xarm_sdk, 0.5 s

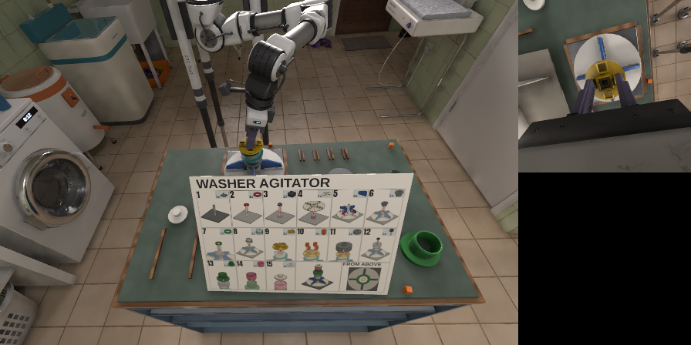R 661 130 172, 0 -25 -97, -100 0 0, 36. Base. Camera 1147 185 627, -62 -5 -78, 0 100 -7
arm.set_servo_cartesian([660.8, 129.7, 172.0, -180.0, -14.7, -89.8])
arm.set_gripper_position(278)
base.move(0.0, 0.0, 0.0)

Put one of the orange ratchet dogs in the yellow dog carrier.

arm.set_servo_cartesian([664.1, 143.2, 195.2, -180.0, -14.7, -89.8])
base.move(0.0, 0.2, 0.0)
